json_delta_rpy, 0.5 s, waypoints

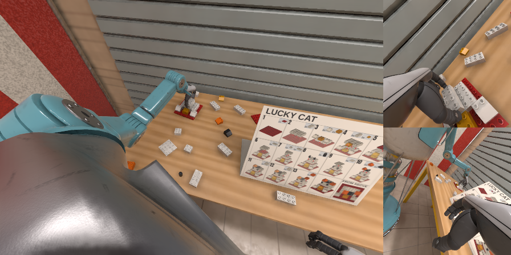R 343 -230 80, 3 17 -98, 17 97 17, 60, tips 15 10 125, 21 84 126, 4 85 125. L 548 488 49, 0 0 -100, -95 -31 0, 40, tips 15 -9 124, 15 -83 125, 7 -45 63. Base. Head 45 52. Camera 124 53 587, 44 44 -79, 71 -71 0

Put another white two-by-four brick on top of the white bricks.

{"right": {"position": {"x": 0.3, "y": 0.3, "z": -0.1}, "thumb": {"thumb_x": -0.5, "thumb_y": -0.1, "thumb_z": 0.0}, "index": {"index_x": 0.0, "index_y": 0.2, "index_z": 0.0}, "middle": {"middle_x": 0.0, "middle_y": 0.1, "middle_z": 0.0}}, "left": {"position": {"x": -1.9, "y": -0.9, "z": -2.0}, "grip": 0.26, "thumb": {"thumb_x": 0.5, "thumb_y": -8.9, "thumb_z": -0.4}, "index": {"index_x": 1.1, "index_y": 7.0, "index_z": -0.3}, "middle": {"middle_x": 0.0, "middle_y": 0.0, "middle_z": -0.1}}, "base": {"forward": -0.1, "left": 0.2, "turn_left": 0.0}}
